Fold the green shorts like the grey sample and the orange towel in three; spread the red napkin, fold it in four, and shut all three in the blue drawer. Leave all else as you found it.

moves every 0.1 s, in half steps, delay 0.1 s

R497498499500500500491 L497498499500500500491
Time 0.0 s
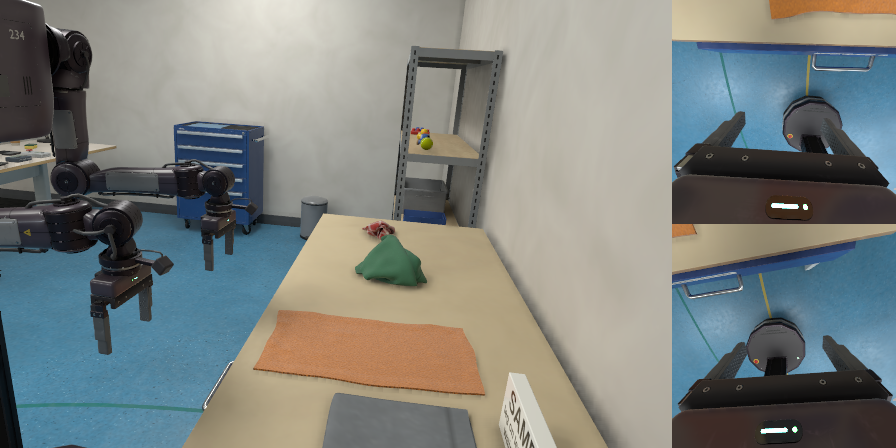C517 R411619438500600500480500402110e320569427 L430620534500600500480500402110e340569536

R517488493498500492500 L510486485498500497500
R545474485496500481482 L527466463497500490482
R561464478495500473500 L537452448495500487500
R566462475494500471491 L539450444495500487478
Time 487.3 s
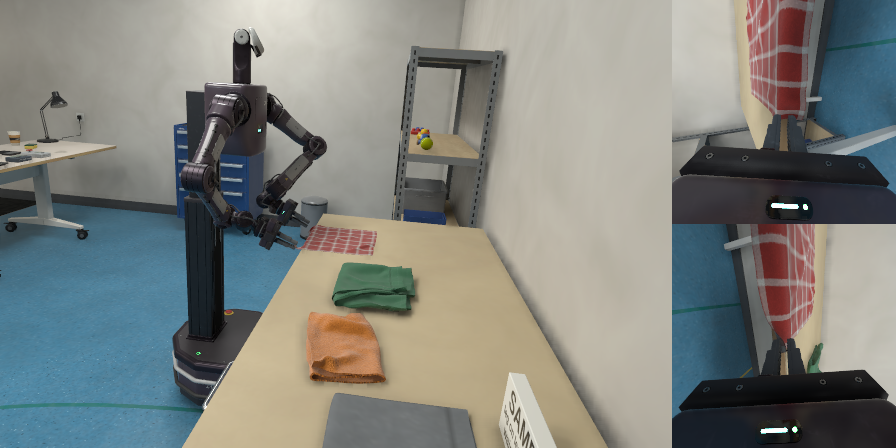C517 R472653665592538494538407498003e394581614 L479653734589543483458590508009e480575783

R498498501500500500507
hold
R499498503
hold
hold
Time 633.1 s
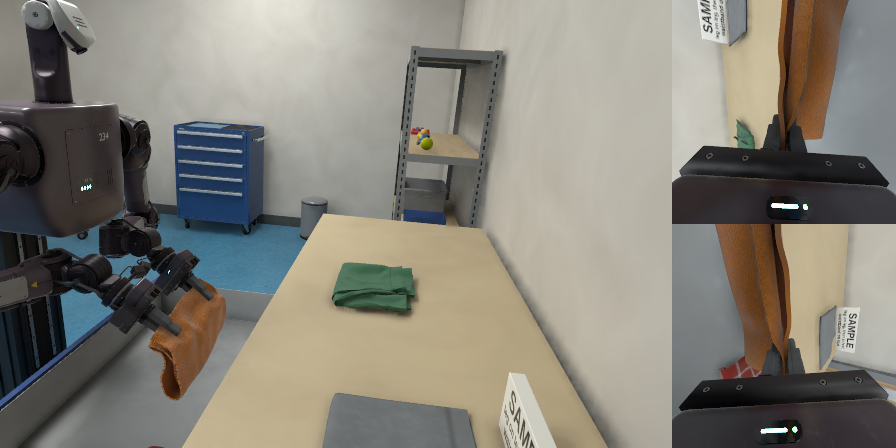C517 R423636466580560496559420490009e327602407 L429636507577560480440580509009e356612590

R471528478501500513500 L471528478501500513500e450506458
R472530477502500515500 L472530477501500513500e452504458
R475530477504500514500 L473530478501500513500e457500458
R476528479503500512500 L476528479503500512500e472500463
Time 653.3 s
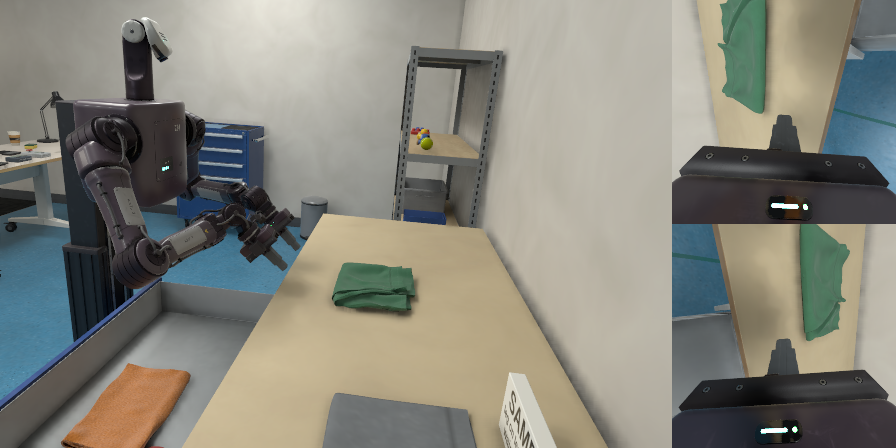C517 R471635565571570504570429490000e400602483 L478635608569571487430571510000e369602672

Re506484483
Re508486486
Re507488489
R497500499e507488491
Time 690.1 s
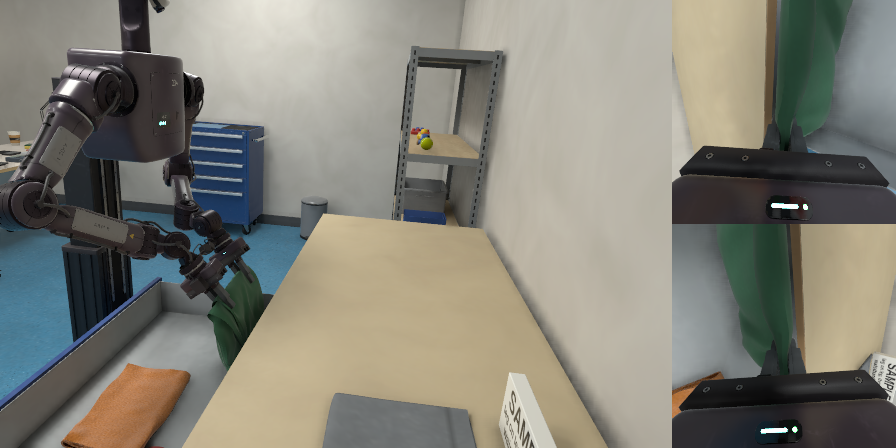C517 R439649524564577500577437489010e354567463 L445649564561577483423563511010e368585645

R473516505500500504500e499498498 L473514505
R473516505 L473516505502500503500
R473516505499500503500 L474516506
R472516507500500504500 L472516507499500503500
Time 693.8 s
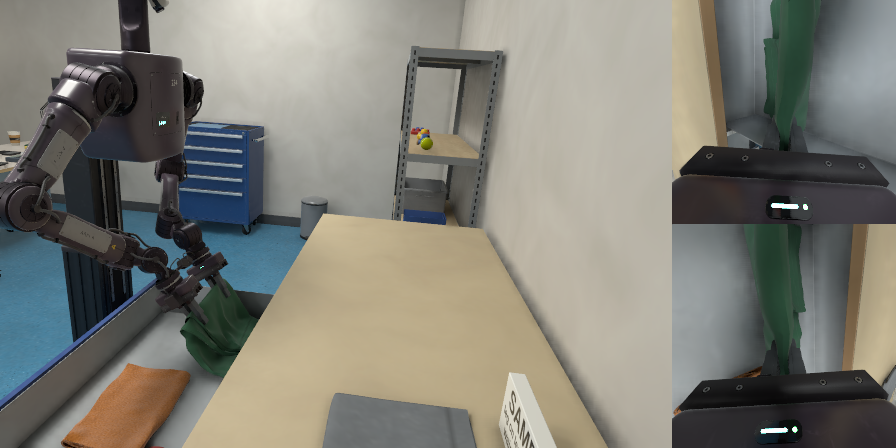C517 R420664527557582501581443488010e349568466 L426664567555582484419557512010e361583646

R470528504500500504500 L469528507500500504500
R469528507 L471528506500500504500
R472528507502500503500 L474528506500500504500
R474528504500500504500 L474528506
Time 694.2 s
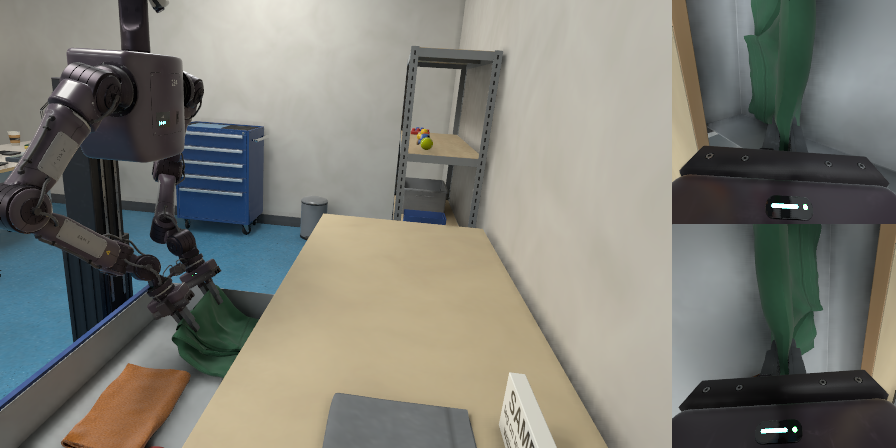C517 R414670528556583502583445488010e347570469 L420670568553583484417555513010e359583645

R477526504 L475526505499500503500
R480524505499500503500 L480524505500500504500
R481522504 L482522506
R481522504501500502500 L483522503
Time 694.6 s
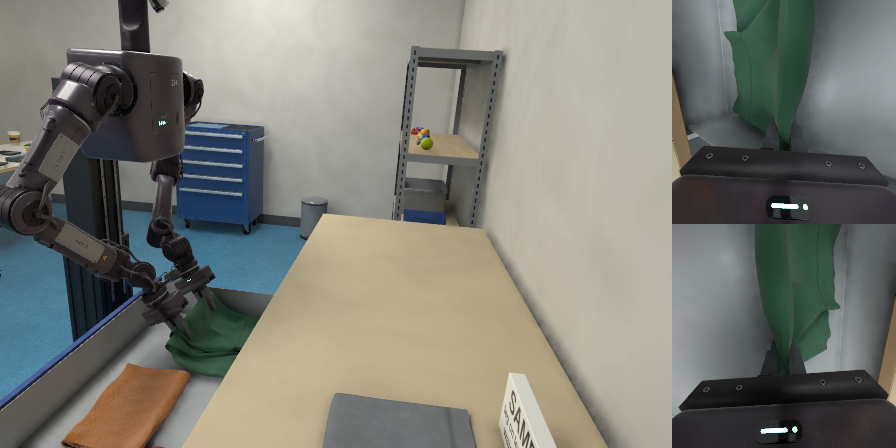C517 R409676528554584502584447488010e346571471 L415676569551585484416553513010e358583644

R483520503501500502500 L483522503501500502500
R485520502499500503500 L486518504
R486518504499500503500 L488518503499500503500
R488516503 L488518503
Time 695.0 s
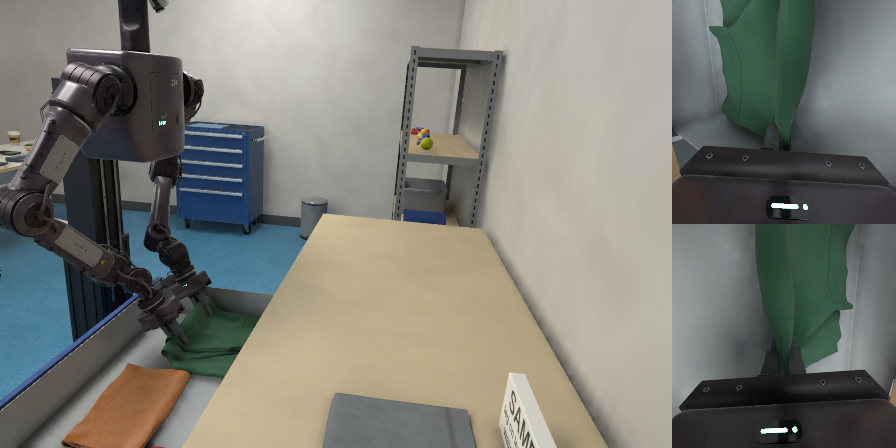C517 R406681529552585502585448488010e346573473 L412681569550585485415552513010e358583642

R490514503501500502500 L490514503
R494510501 L495508503501500502500
L498502501
hold
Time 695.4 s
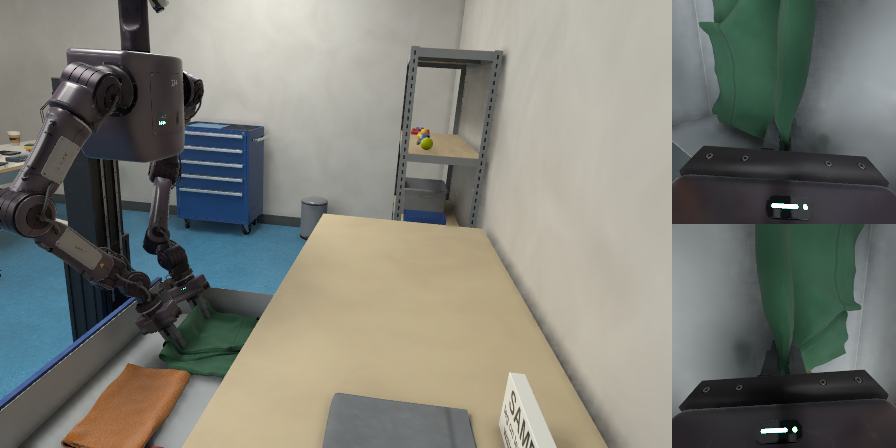C517 R404684529552586502585449487010e346574475 L410683569549586485415551513010e358583641

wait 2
R498498501
R498500501500500500510 L498500501500500500510
L497502502
R497502502499500503512 L496504500498500501512
R495502503 L494504501
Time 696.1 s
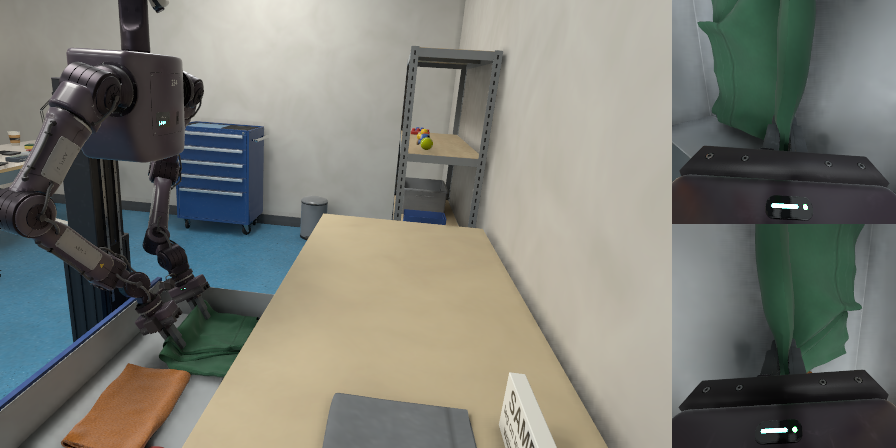C517 R404684529552586502585449487017e346574475 L410684569549586485415551513017e358583641

R497500502501500502508 L495502503499502503508
R496498500501500502500 L495500503
R496496500501500502507 L497496502500500500508
R494494501 L494492501
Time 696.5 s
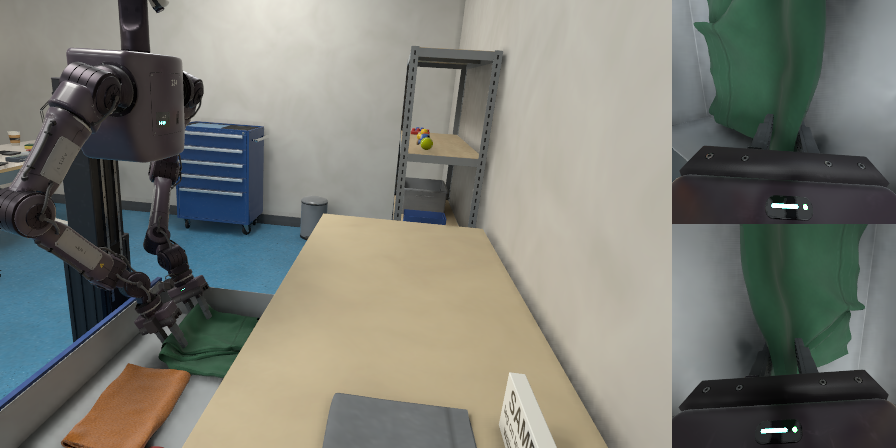C517 R403684529550587503586451487030e346574475 L409684570547587484414549513030e358583642

R492490502 L491490501501500502500
R489486504499500503500 L488486503500500504500
R484482505500500504505 L483482503500500504504
R480478505500500504500 L480480505500500504500
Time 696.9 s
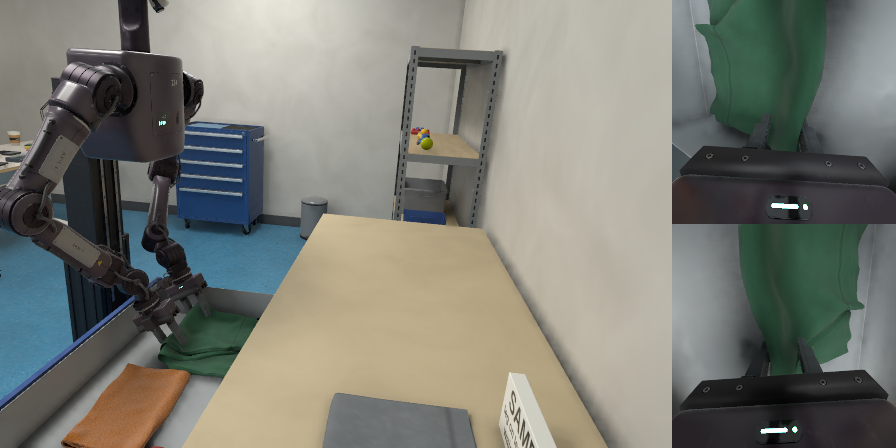C517 R401682529549587503587452487037e345572473 L407682570546587485413548513038e356582643

R477476504500500504500 L479476503500500504500
R475472505501500506500 L475474505500500504500
R474472504501500506500 L475472505500500504500
R479470503500500504500 L477470504501500506500
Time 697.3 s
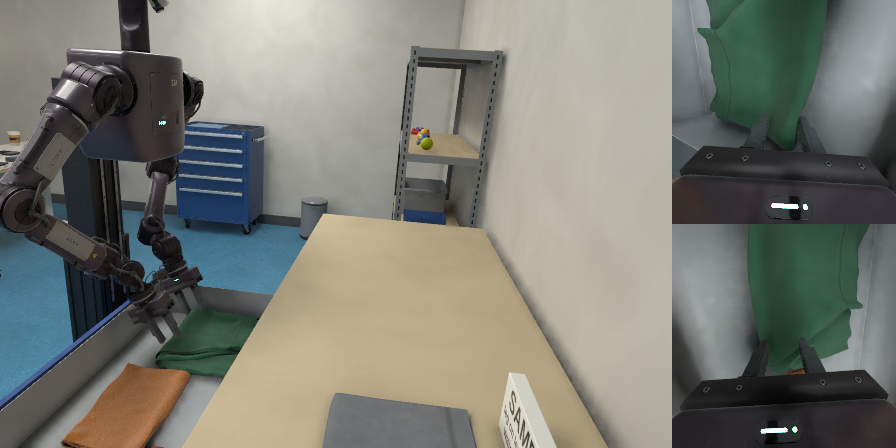C517 R396677530545589504589456487042e343569470 L402677570543589485412545514042e354580646

R481468504500500504503 L481468504500500504503
R488466503498500501500 L488466503500500500500
R494464501498500497500 L493464504501500497500
R497460502500500496500 L497462502500500496500
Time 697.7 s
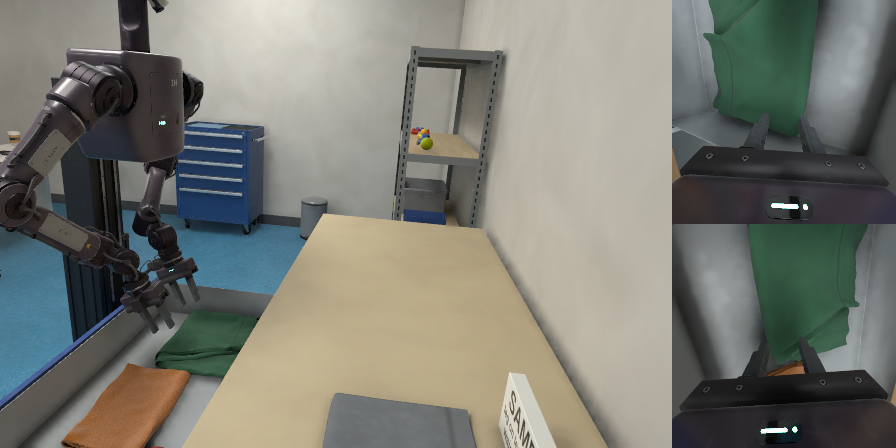C517 R392670531543590504590458487042e341566467 L398670571541590485411543514042e351578649

R497460502500500496500e501488486 L498460501500500496500
R498458501500500496500 L498458501500500496500
R503458501500500496500 L498460501
R499474503 L500476500499500498500
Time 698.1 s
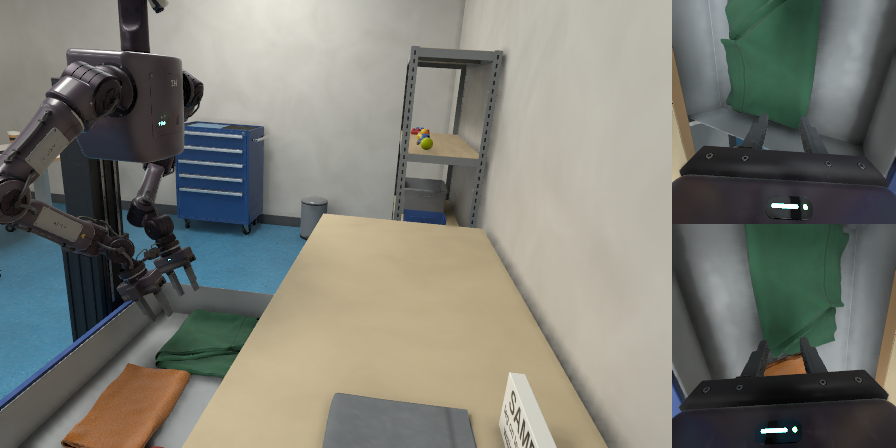C517 R392661531546589504588455487045e341563464 L398661571543589485412545514045e349577652

L501492502
R500500500
hold
hold
